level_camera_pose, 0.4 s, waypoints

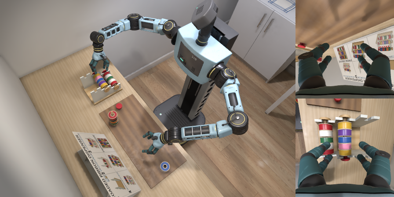R -277 1147 912, -1 92 -40, -78 -26 -57, 66, tips 19 -41 131, 19 41 131, -19 41 131, -19 -41 131. L 42 1194 410, -64 77 3, -4 0 -100, 72, tips 19 44 131, 19 -44 131, -19 -44 131, -19 43 131. Base. Camera 1333, 3 86 52, 100 -4 0
R431787478499592460422474443066t500500500i500500500m500500500r500500500 L510799353436577503496500400072t500500500i500500500m500500500r500500500 B500500500

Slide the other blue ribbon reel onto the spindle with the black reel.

Rm500501500r500499500 L536816327436576498502500400072m500501500
